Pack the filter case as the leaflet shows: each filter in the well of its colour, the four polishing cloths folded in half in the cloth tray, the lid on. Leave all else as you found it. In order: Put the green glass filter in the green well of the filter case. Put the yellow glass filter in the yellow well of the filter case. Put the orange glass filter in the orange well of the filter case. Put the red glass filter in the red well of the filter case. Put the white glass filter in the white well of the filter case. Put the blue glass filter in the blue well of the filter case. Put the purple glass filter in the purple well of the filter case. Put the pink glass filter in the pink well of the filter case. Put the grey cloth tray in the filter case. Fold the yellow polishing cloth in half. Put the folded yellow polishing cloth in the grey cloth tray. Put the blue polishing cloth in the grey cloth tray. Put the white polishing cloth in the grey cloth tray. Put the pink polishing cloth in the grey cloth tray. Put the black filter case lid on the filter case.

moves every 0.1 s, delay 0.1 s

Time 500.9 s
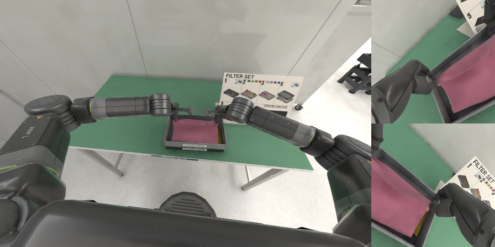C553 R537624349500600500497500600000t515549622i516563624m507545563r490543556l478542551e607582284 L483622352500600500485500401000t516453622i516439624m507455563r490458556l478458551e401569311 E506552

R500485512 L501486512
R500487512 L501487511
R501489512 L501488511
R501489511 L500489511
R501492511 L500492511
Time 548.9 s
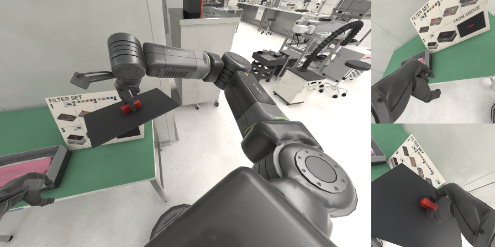C549 R446576340500600501438499579013t515532624i524560626m507561625r489543556l478542551e534548346 L387614275500600500557500418022t515479624i515427625m507456574r490460566l479461560e367559183 E465548

B497530466
B498524473
B498519478
B498514484
B499508490
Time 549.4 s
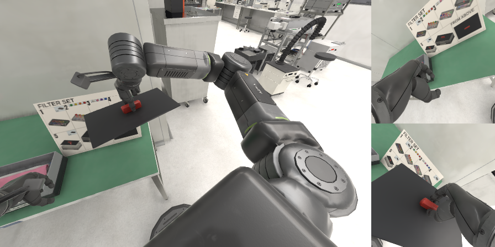C549 R446576340500600501438499579013t515532624i524560626m507561625r489543556l478542551e534548349 L388614276500600500557500418022t515479624i515427625m507456574r490460566l479461560e370559183 E465548

B500504496
B501504499
B501508499
B502514497
B503520496
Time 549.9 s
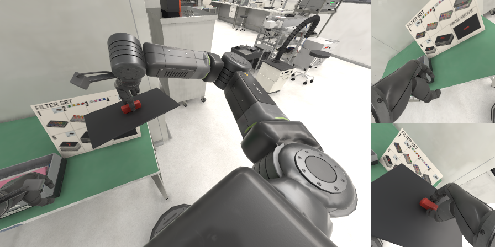C549 R446576340499600500438499579013t515532624i524560626m507561625r489543556l478542551e533548348 L387613275500600500557500418022t515479624i515427625m507456574r490460566l479461560e369559182 E465548

B504525495
B505531494
B506535492
B507540491
B508544490
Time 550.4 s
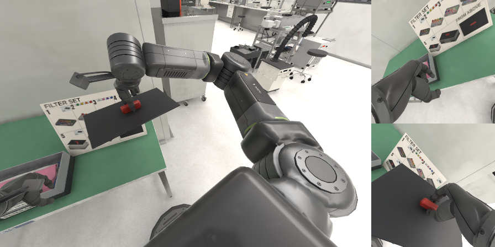C549 R446576340499600500438499579013t515532624i524560626m507561625r489543556l478542551e533548348 L387613275500600500557500418022t515479624i515427625m507456574r490460566l479461560e369559182 E465548

B508549490
B509552489
B509555488
B510558487
B510561487
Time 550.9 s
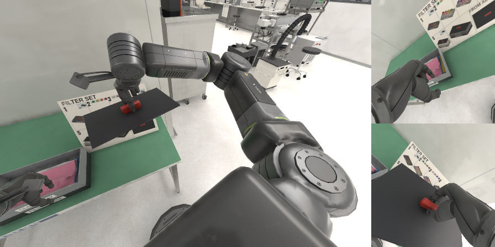C549 R446576340500600500438499579013t515532624i524560626m507561625r489543556l478542551e533548348 L387613275500600500557500418022t515479624i515427625m507456574r490460566l479461560e369559182 E465548

B511563486
Rt504516495m499495498 B512565486
B512567485
B511567486
B512569485
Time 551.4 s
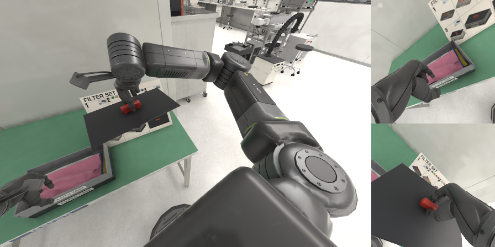C549 R446576340500600500438499579013t516532624i524560626m507561625r489543556l478542551e533548348 L387614275500600500557500418022t515479624i515427625m507456574r490460566l479461560e370559182 E465548

B512568485
B512567485
B511567486
B511565486
B511563486
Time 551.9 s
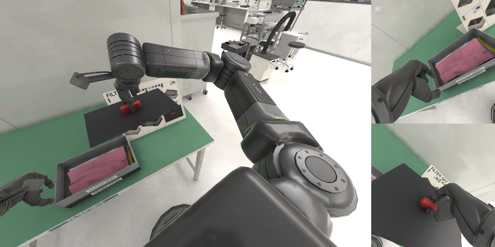C549 R446576340500600500438499579013t516532625i524560626m507560625r489543556l478542551e533548348 L387614275500600500557500418022t515479624i515427625m507456574r490460566l479461560e370559182 E465548

B511561487
B510559488
B509556488
B509552488
B508549489
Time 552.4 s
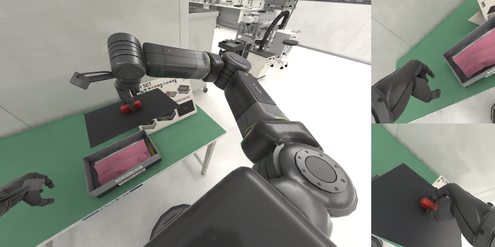C549 R446576340500600500438499579013t516532625i524560626m507560625r489543556l478542551e534548348 L387614275500600500557500418022t515479624i515427625m507456574r490460566l479461560e370559182 E465548

B507544491
B507540492
B506535492
B505530493
B504526494
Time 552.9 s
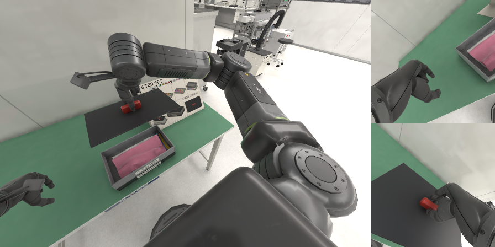C549 R446576340500600501438499579013t516532625i524560626m507560625r489543556l478542551e534548349 L388614275500600500557500418022t515479624i515427625m507456574r490460566l479461560e370559183 E465548

B504520496
B502515497
Rt502516495 B501509498
hold
hold
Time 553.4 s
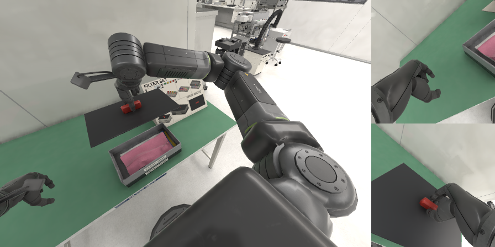C549 R447576340500600500438500579013t516532625i524560626m507560625r489543556l478542551e535548348 L388614275500600500557500418022t515479624i515427625m507456574r490460566l479461560e370559183 E465548

hold
hold
hold
hold
hold
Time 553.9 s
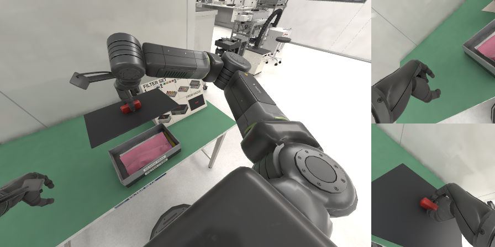C549 R446576340500600500438499579013t516532624i524560626m507561625r489543556l478542551e533548348 L387613275500600500557500418022t515479624i515427625m507456574r490460566l479461560e369559182 E465548

hold
hold
hold
hold
E502500
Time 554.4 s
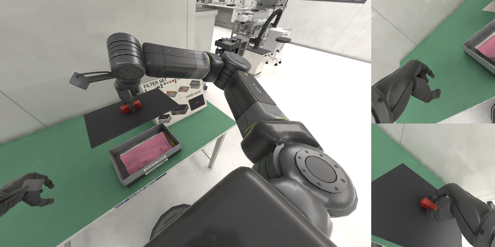C549 R446576340500600500438499579013t516532624i524560626m507561625r489543556l478542551e533548348 L387614275500600500557500418022t515479624i515427625m507456574r490460566l479461560e369559182 E465548

E519504
E548511
E577518
E591522
E582520
E554513
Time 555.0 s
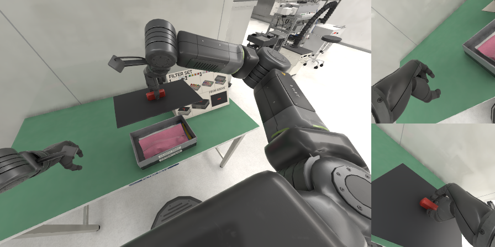C552 R474575349500600500460499591013t516532624i524560626m507561625r489543556l478542551e561547336 L401612301500600500535500406022t515479624i515427625m507456574r490460566l479461560e361558215 E479551

hold
hold
hold
hold
hold
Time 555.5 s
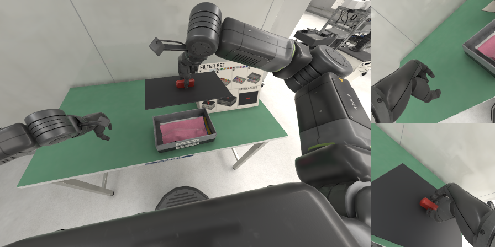C555 R497574352500600501477499597013t516532624i524560626m507561625r489543556l478542551e579546323 L416612318500600500517500401022t515479624i515427625m507456574r490460566l479461560e361557241 E490554

hold
R501501498
R501505497
R500512496501500500500
R500518496502500500500
R499526495502499501500
R499532495502499501500
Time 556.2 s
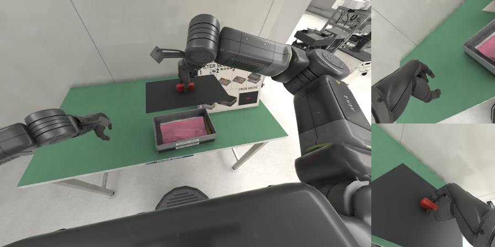C555 R496579351500600502477498597013t516532624i524560626m507561625r489543556l478542551e580549323 L416612319500600500517500401022t515479624i515427625m507456574r490460566l479461560e361557241 E490554

R498535494502499501500
R498536494503500500500
R498537493503500500500e501517499
R498537493503500501500
R499534494502499501500
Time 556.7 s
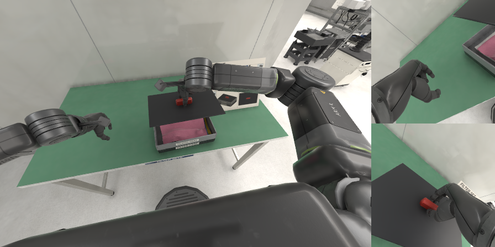C555 R495597349499600506476494597013t516532624i524560626m507561625r489543556l478542551e580559322 L416611318500600500517500401022t515479624i515427625m507456574r490460566l479461560e361557241 E490554

R499531495502499500500
R500527496502500500500
R500522496
R500519497
R500518498
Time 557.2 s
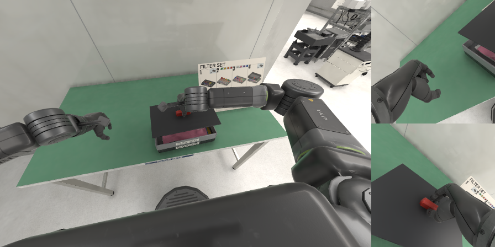C555 R494613347499600509476491597013t516532624i524560626m507561625r489543556l478542551e581567321 L416611318500600500517500401022t515479624i515427625m507456574r490460566l479461560e361557241 E490554

R501518499
R501517499e501506498
R501517499
R501516499
R501514499
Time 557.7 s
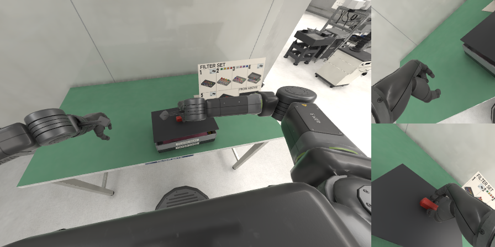C555 R494623347499600509476491597013t516532624i524560626m507561626r489543556l478542551e580572320 L416611319500600500517500401022t515479624i515427625m507456574r490460566l479461560e361557241 E490554

R501508499
hold
R501499499
hold
hold
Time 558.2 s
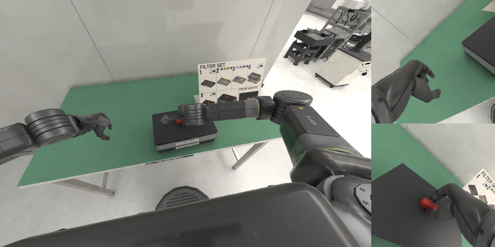C555 R494628347499600509476491597013t516532624i524560626m507561626r489543556l478542551e580575319 L416612318500600500517500401022t515479624i515427625m507456574r490460566l479461560e361557241 E490554

R502499499
R502500499501499501500
R502502499
R502502500
R501502500
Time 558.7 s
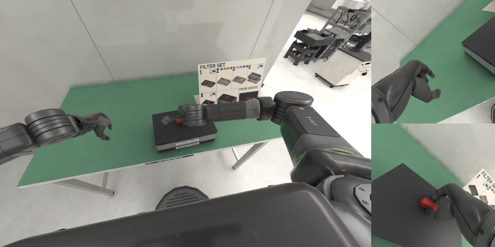C555 R494629347498600510475490596013t516532624i524560626m507561626r489543556l478542551e581575319 L416612319500600500517500401022t515479624i515427625m507456574r490460566l479461560e361557242 E490554

R501501500500500501500
R501502499
R501501499
R501501499
R501501499
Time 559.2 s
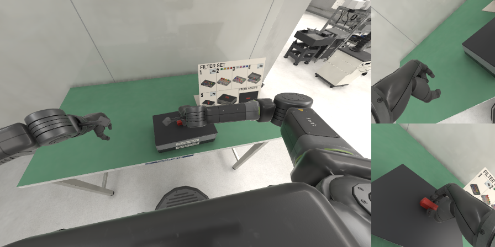C555 R494631348497600509475490596013t516532624i524560626m507561625r489543556l478542551e581577318 L416612319500600500517500401022t515479624i515427625m507456574r490460566l479461560e361557241 E490554

R501501499
R501501499
R501502499
R501502499
hold
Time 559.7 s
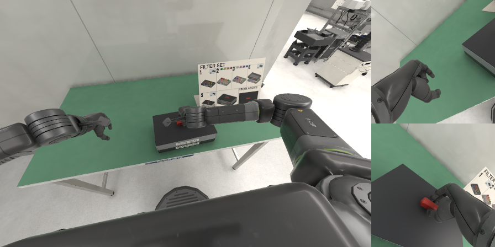C555 R494632348497599510475490596013t516532624i524560626m507561625r489543556l478542551e581577318 L416611319500600500517500401022t515479624i515427625m507456574r490460566l479461560e361557242 E490554

hold
R501504499
R501505499
R501506499
R501507499
R501508499
R501509499
R501510499
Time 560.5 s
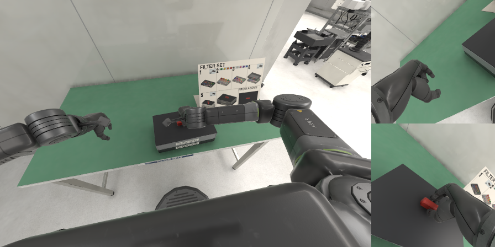C555 R494632348497599510475489596013t515532624i524560626m507560625r489543556l478542551e581578319 L416611319500600500517500401022t515479624i515427625m507456574r490460566l479461560e361558242 E490554

R502510499
hold
Rt501514496m499493497
R501510500
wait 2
R502512499
R502514499e499503499
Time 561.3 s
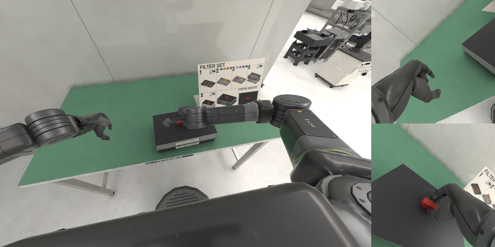C554 R494632348496599510475489596013t515533624i524560626m506560625r489543556l478542551e581578319 L416611319500600500517500401022t515479624i515427625m507456574r490460566l479461560e361557242 E490554

R502515499
R502517500
R502519500
R502521499
R502522500
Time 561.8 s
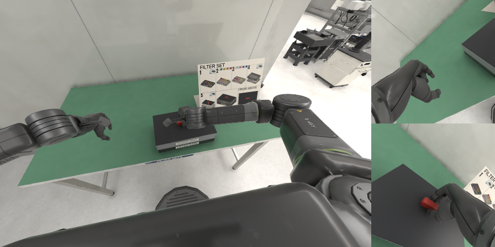C554 R493632349496599511475489596013t515533624i524560626m506560625r489543556l478542551e581578320 L416611319500600500517500401022t515479624i515427625m507456574r490460566l479461560e361558243 E490554

R502524500
hold
hold
R503523500
R503522500499500498500
hold
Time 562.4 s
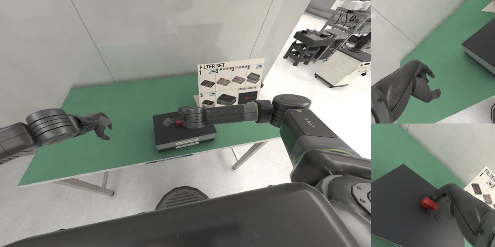C554 R493633349496599510475489596013t514533624i524560626m506561625r489543556l478542551e580578320 L416611320500600500517500401022t515479624i515427625m507456574r490460566l479461560e360558244 E490554

R503521500499501497500
R503520500
R503519500
hold
hold
R503517500
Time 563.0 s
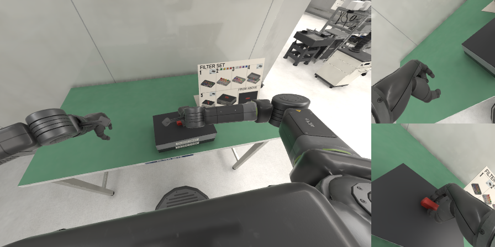C554 R493632349497600510476490596013t514533624i524560626m506561625r489543556l478542551e580578320 L416611319500600500517500401022t515479624i515427625m507456574r490460566l479461560e361558243 E490554

R503515500
R503512500
R503509500
R503507500
R503504500500500500500
R503501500
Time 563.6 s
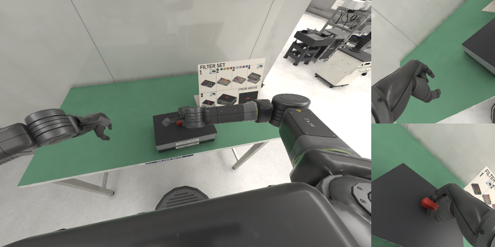C555 R494632348498600509476491597013t515532624i524560626m506560625r489543556l478542551e580577319 L416611319500600500517500401022t515479624i515427625m507456574r490460566l479461560e361558242 E490554

R503499500
R502497499
R502495499
hold
hold
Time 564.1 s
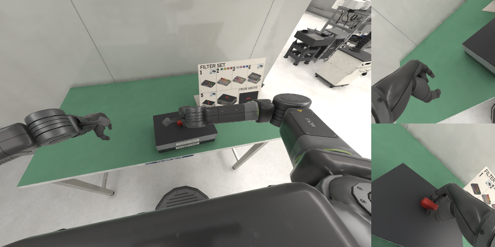C555 R494631347498600509476491597013t515532624i524560626m506560625r489543556l478542551e581577318 L416612318500600500517500401022t515479624i515427625m507456574r490460566l479461560e361557241 E490554

hold
R501497500
R501496500
R500495499
hold
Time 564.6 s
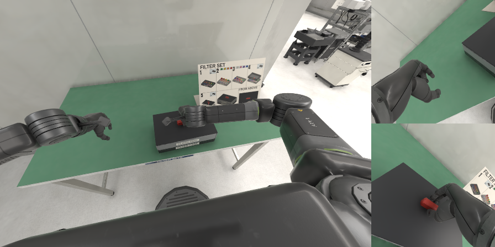C555 R494631348498600509476491597013t515532624i524560626m506560625r489543556l478542551e581577318 L416612319500600500517500401022t515479624i515427625m507456574r490460566l479461560e361557242 E490554

hold
hold
R501499499
R501500499
R501501499e500498501
R501501499
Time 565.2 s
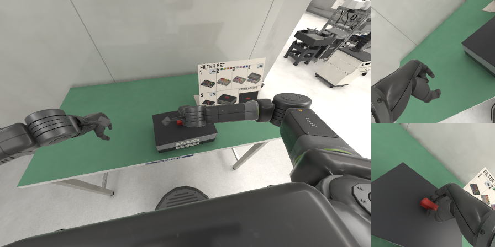C555 R494631348498600509476491597013t515532625i524560626m506560625r489543556l478542551e581577318 L416612319500600500517500401022t515479624i515427625m507456574r490460566l479461560e361557242 E490554

R501501499
R501501499
R501502499
R501501499
R501501499
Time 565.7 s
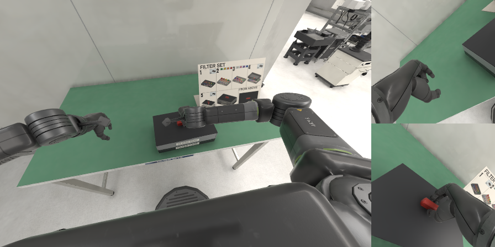C555 R494632348498600509476490597013t515532624i524560626m506560625r489543556l478542551e580577319 L416611319500600500517500401022t515479624i515427625m507456574r490460566l479461560e361557242 E490554

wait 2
R501503500
R502506499
R502508499
R502510499
R502512499
R502515499
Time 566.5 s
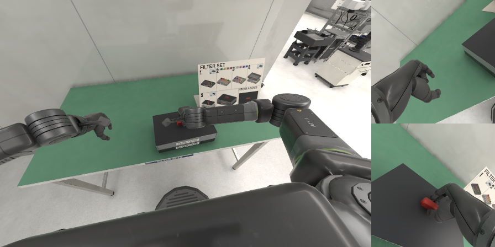C555 R494632348497599510476490596013t515532624i524560626m506560625r489543556l478542551e580577319 L416611319500600500517500401022t515479624i515427625m507456574r490460566l479461560e361557242 E490554

R502517499
R503519499
R503522500
R503524500
R503526500
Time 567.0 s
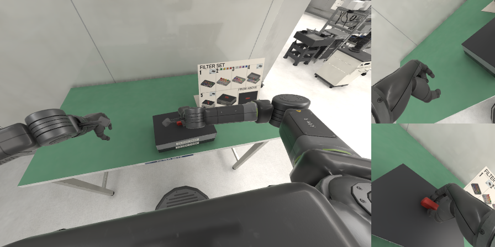C554 R493632349497599510476489596013t514533624i524561626m506561625r489543556l478542551e580578320 L416611319500600500517500401022t515479624i515427625m507456574r490460566l479461560e361558243 E490554

R503528500
hold
R503528500
hold
R500500503500500500500
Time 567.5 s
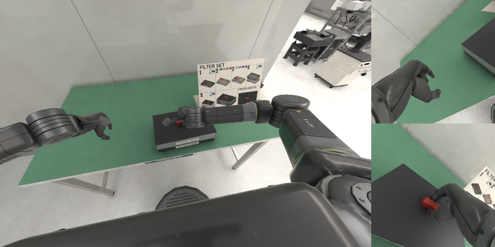C554 R493633350496599510476489596012t514534623i524561626m506561625r489543556l478542551e580578320 L416611320500600500517500401022t515479624i515427625m507456574r490460566l479461560e360558244 E490554

hold
hold
Ri499492497m500495498
L501499498
hold
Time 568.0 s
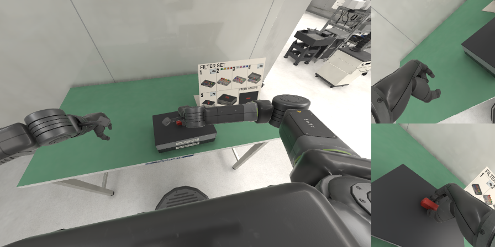C555 R493632348496599510476490596013t514532624i524560626m506560625r489543556l478542551e580578318 L416611319500600500517500401022t515479624i515427625m507456574r490460566l479461560e361557242 E490554

R501503500t501512496i498493498m500495498
R501502500t500505499i499497499m500498499
R501501500t500499500i500499500m499500500
Rt500498500i500501500m500501500
Rt500498500i500501500m500501500
Rt500497500i500502499m500502499
Rt500495501i500505500m500504500r500500501
Rt501488500i500510499m500509500r500499502l500500503
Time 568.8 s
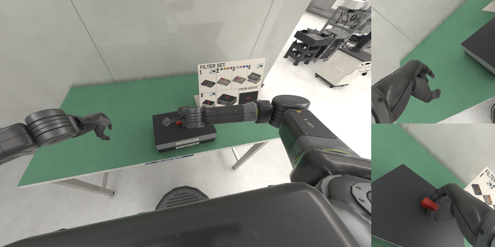C555 R493632349496599510476489596018t514531624i524563626m506563625r489543556l478542551e580578318 L416612319500600500517500401022t515479624i515427625m507456574r490460566l479461560e361558242 E490554

Rt501486501r500498506l501498505
Rt501486501r500499504l500499503
Rt500489501r501497504l501498504
R502500498t500488500i500502500m500503500r501498503 Lt500505500i500495500
R502496498t500488500r500499503l501499503 Lt500511500i500490500
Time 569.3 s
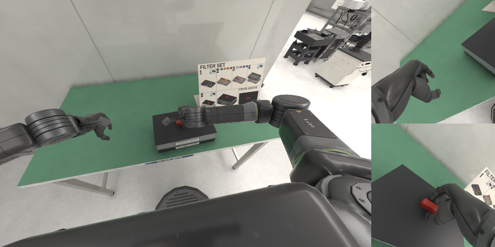C555 R493632349496599510476489596036t515521624i524572625m506572625r490540561l478540556e580578318 L416612319500600500517500401022t515479624i515427625m507456574r490460566l479461560e361558242 E490554

R502489498 Lt500515500i500485500
R502479499500500500500t500499500r500500502 Lt500517500i500483500
R504473499t500500501i499507500m500507500r500501501l500500501e503484504 Lt500518500i500483500
R508471498t500496500i499512500m500512500r500501501 Lt500517499i500485499
R515472496499500500500t500490500i500516500m500516500r500501501 Lt500512499i500490498
